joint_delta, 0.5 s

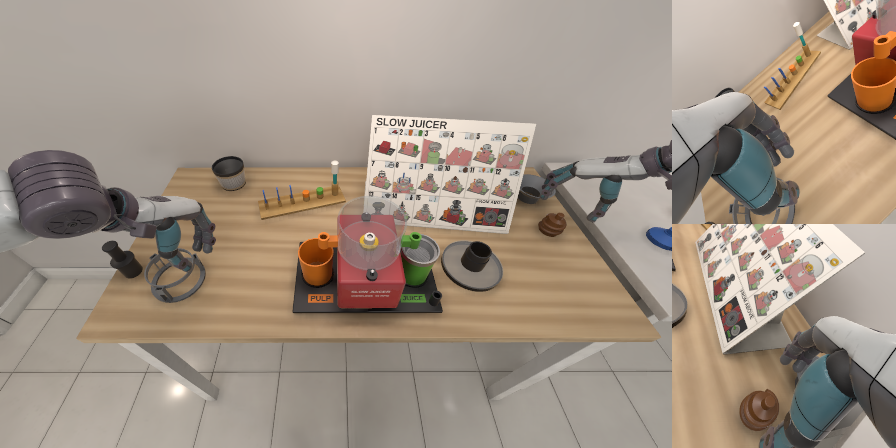R joints 71 63 -41 64 100 -66 -54, 760 -627 106, 0 2 -100, 77 64 1, 95, tips 21 0 153, 34 115 155, 9 116 155. L joints 91 79 -77 134 59 -62 47, 548 286 170, -11 0 -99, -96 25 11, 31, tips 22 -31 153, 34 -83 155, 9 -83 154. Torso joints 464. Base. Head 0 48. Camera 203 0 642, 67 0 -74, 0 -100 0

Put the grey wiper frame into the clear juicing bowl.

R501499500499499499500501t500500500i500500500m500500500 L439581490467451539558499t500499500i500500500m500499500 B500500500 E500500
